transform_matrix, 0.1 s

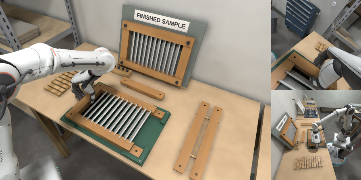R 434 337 38, -1 -5 -100, -43 90 -4, 38, tips 21 37 176, 34 97 178, 8 97 178, -14 60 79, -31 60 73. Base. Camera 283 -320 736, 40 58 -71, 82 -57 0
matrix: -0.901 -0.433 -0.009 0.434 -0.432 0.900 -0.052 0.337 0.030 -0.043 -0.999 0.038; gripper: 0.038; thumb: 0.021 0.037 0.176; index: 0.034 0.097 0.178; middle: 0.008 0.097 0.178; ring: -0.014 0.060 0.079; little: -0.031 0.060 0.073
base: 0.000 0.000 0.000

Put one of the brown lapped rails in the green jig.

matrix: -0.901 -0.433 -0.021 0.434 -0.432 0.901 -0.031 0.336 0.033 -0.019 -0.999 0.037; gripper: 0.023; thumb: 0.024 0.064 0.169; index: 0.031 0.083 0.174; middle: 0.008 0.084 0.173; ring: -0.014 0.061 0.079
